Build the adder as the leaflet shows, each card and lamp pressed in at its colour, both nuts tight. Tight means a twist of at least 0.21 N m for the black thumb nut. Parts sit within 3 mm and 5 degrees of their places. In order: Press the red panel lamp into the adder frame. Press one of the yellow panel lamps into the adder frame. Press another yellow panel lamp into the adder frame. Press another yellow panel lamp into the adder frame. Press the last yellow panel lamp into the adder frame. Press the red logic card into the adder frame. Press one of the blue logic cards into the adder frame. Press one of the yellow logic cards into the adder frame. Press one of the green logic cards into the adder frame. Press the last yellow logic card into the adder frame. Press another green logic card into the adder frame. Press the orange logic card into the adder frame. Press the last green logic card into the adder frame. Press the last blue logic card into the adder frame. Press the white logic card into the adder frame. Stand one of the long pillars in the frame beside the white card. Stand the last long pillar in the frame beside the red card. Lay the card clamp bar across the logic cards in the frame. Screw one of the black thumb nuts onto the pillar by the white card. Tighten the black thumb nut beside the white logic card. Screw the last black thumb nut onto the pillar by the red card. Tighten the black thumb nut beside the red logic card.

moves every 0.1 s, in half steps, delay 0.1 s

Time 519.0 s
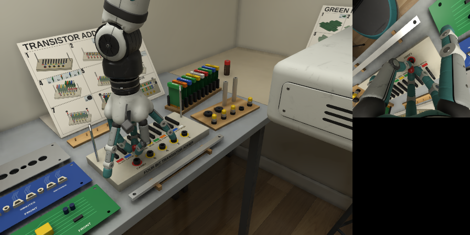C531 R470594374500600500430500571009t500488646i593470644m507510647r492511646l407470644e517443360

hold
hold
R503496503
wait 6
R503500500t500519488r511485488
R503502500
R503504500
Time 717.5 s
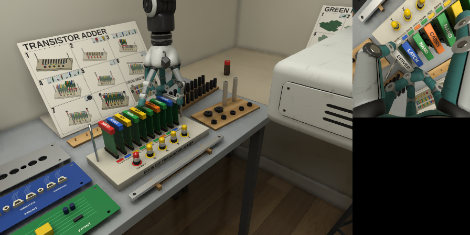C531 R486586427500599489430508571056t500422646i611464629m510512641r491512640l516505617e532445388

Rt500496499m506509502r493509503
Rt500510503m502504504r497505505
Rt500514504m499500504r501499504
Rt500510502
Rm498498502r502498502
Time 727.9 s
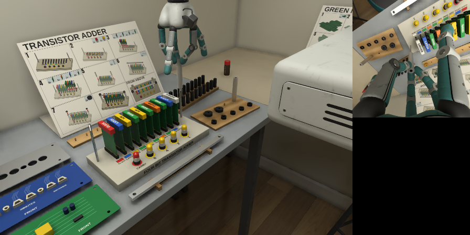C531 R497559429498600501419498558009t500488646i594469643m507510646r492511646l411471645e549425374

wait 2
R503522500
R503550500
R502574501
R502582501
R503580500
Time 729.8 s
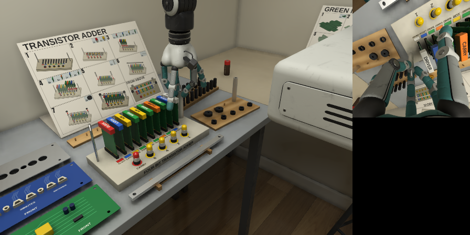C531 R497584429498600501419498558012t500487646i593470645m508511647r491512647l411471645e539438386

Rt500499500m500501500
R503496500t500497499i504499498m502503499r498502499l496499498
R503474500t500493499i508497494m505507499r496506499l489496494
R503448500t500491500i512496491m505507500r495507500l484495491
R504426498t500494501i509497494r497505501l485495490
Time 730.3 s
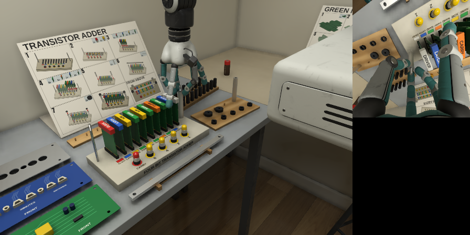C531 R497581429498600501419498558021t500482646i598468641m511515646r489515646l405469642e539437385

R506420502i513496489l487496490
R515440510500502500500i509497492l491497492
R529470518500506500500i507498493
R553492536498512499500
R577502555498516499500i502499498
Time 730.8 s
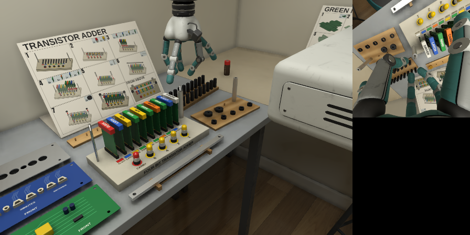C531 R504567433498600501421498562030t500477647i611464630m514519647r486519647l389464630e548429380

R590508563498518499500i501500499
R593510563498518499500
R592512562501518498500i501500500
R590512563501520498500i501500500
R590512563500520497500
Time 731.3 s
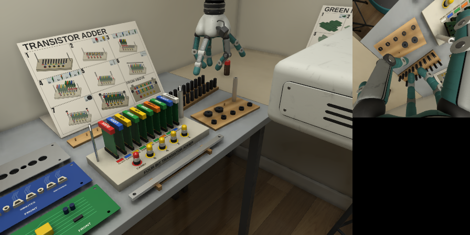C531 R528570449499600500433499574030t500477647i614463628m514519647r486519647l389464630e558431389

R589516562500518497500
R578534553501516498500
R563550540500512500500
R537550525500508500500
R515540510
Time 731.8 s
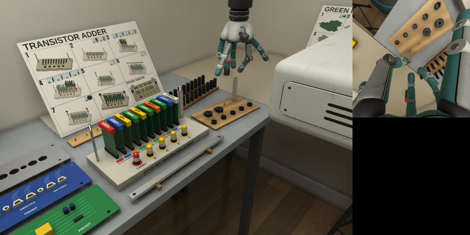C531 R546580462499600499443500582030t500477647i613463629m514519647r486519647l389464630e564438400

R503522500
hold
hold
hold
hold
hold
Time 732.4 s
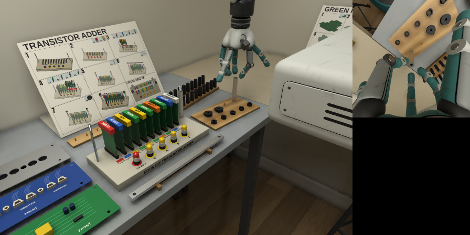C531 R546583462500600500443500582030t500477647i613463629m514519647r486519647l389464630e564440402

hold
hold
R500498497
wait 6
R501518498t500504500m498497500r503497500l499499499
R501534498t500505500m497496500r503495500
R501526498t500505500m497496500r503495500
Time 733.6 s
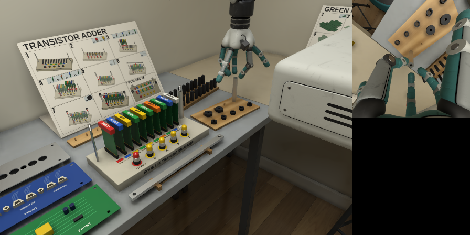C531 R546586462500600500443500582028t500479647i613463629m513518647r487518647l388464629e563442404

R501508498t500505500m496495500r504495500l499500500
Rt500505500m496495500r504495500
Rt500505500m496495500r504495500
Rt500505499m496495499r504494499
Rt500501499r501499498
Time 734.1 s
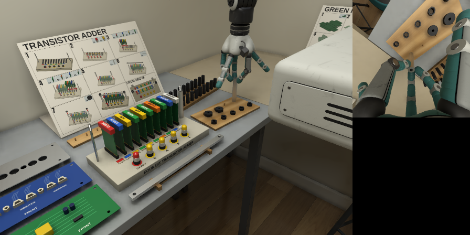C531 R546588462500600500443500582013t500485647i613463629m509512648r492512648l387463629e563443404

Rt500509495i499500501m495494496r505492495l502501501
R501494498t500517489i496501504m492488491r509487490l504501504
R500472497t500520487i493502506m490487489r511485489l506502505
R495450493t500516490i493502506m492490492r509488491l506502505
R476440475i494502505m493490493r508487492l506502505
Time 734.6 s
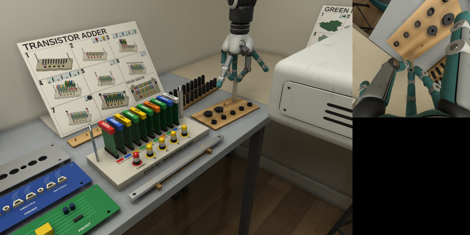C531 R546584462500600500443500582010t500487646i608465633m507510646r493511647l391465633e563440402

R453440457t500515492i494502505l506502505
R434442441i494502505l506502504
R425446434i494502504m492490493r508487491l506502504
R422448431t500515491i497501502l506502504
R422448431t500517489m491489492r509485490l507502504
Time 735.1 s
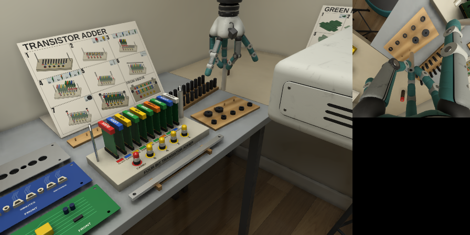C531 R530570449500600500443500582010t500487647i599468640m508510646r493511647l400468639e558429387

R423450430t500519487i497501502m490487490r510484488l507502504
R425450431t500521486m489486489r511482487
R425448431l504502502
R423450433l504501502
R420462430
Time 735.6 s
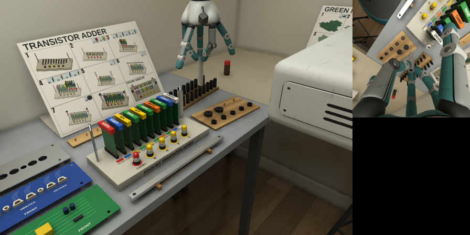C531 R511558433500600501444500583009t500487646i597468642m507510646r493511647l407470644e555423375

R417474428
R416482426
R417488425
R417492425
R416490426
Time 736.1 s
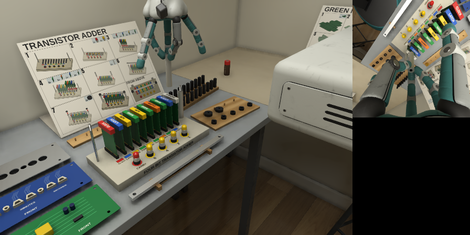C531 R486551411500600500444500583009t500487646i596469642m507510646r493511647l410470645e547422364

R417490425
R417490425
R417490425
R417492425t500518488m490488490r509483488l501501500
R417490428500500500500t500517489m490489491r508484489
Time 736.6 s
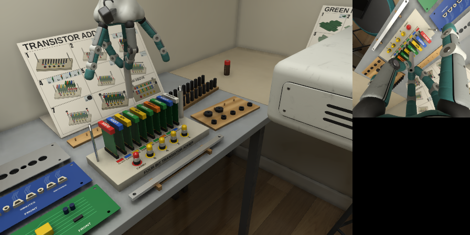C531 R462549392500600500443500582009t500487646i596469642m507510646r493511647l410470645e536426358

R422492431t500515490m491490492r507485490
R437502444t500514491m493491493r507486491
R457516460
R481528479m493491494
R495532493
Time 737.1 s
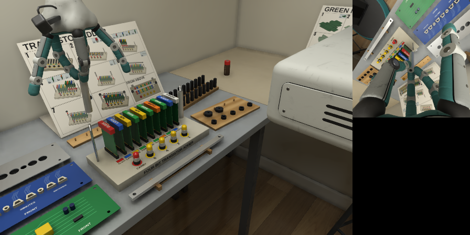C531 R445551377501600501444500583010t500487646i596469642m507510646r492510647l412471645e527432354

R503522500
hold
hold
hold
hold
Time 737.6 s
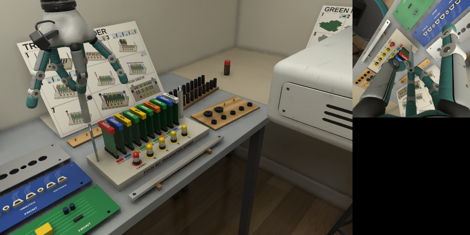C531 R445555377500600500443500582010t500487646i596469642m507510646r492510647l412471645e525433355

hold
hold
R504498501
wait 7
R502500501
R502502501501500498500
R502504501503500497500
R503506500504500498500
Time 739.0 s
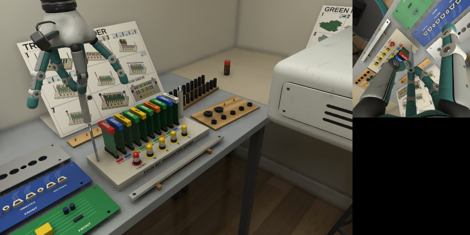C531 R445555377501600501443500582010t500487646i596469642m507510646r492510647l412471645e525434355

R503506500
R503506500
R503508500
R502508501
R503506500
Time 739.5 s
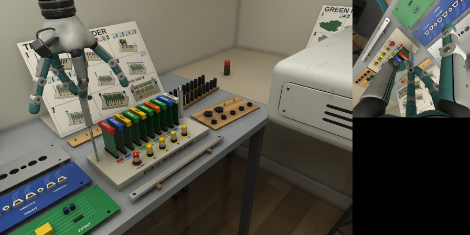C531 R445558377502600502443499582010t500487646i596469642m507510646r492510647l412471645e523435355

R503502500
hold
hold
R504524501
R504550501
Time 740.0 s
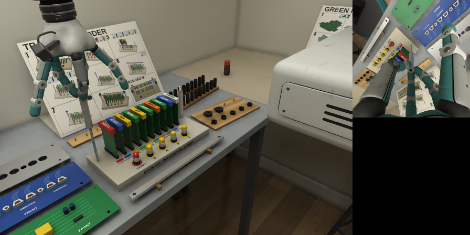C531 R444559377502600502443499582010t500487646i596469642m507510646r492510647l412471645e522436355

R503574500
R503582500
R503580500
R503568500t499517490m492489493r509484489
R503544500t499519488m491488491r510482487
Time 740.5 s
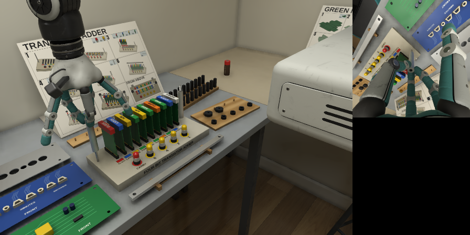C531 R444579377502600502443499583010t500487646i596469642m507510646r492510647l412471645e513446357

R503524500t499517489m492489492r510483488
Rt499515491m493491493r508486490
Rt499515491m494492494
Rt499516491m493491494r509485490
Rt499515491r508486490
